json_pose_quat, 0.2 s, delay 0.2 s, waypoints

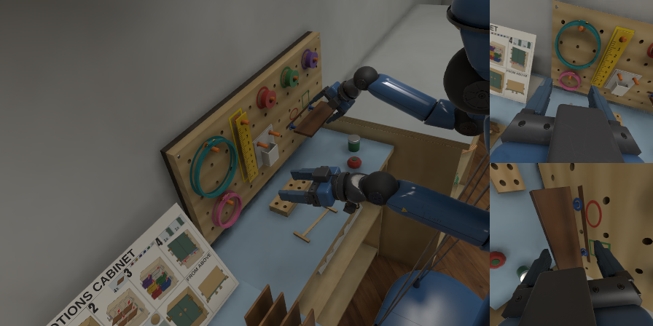R 583 -212 256, 71 -1 -70, 70 -2 71, 82. L 432 257 355, 96 13 -24, 13 -99 0, 69. Base. Camera 38 819 1016, 53 -56 -64, -80 -57 -17
{"right": {"position": [0.583, -0.212, 0.256], "rotation": [0.274, 0.660, 0.646, 0.270], "gripper": 0.082}, "left": {"position": [0.432, 0.257, 0.355], "rotation": [0.042, -0.786, -0.053, -0.615], "gripper": 0.069}, "base": [0.000, 0.000, 0.000]}

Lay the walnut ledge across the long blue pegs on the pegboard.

{"right": {"position": [0.604, -0.211, 0.256], "rotation": [0.276, 0.659, 0.645, 0.272]}, "left": {"position": [0.433, 0.257, 0.355], "rotation": [0.042, -0.786, -0.053, -0.614]}, "base": [0.001, 0.000, 0.000]}
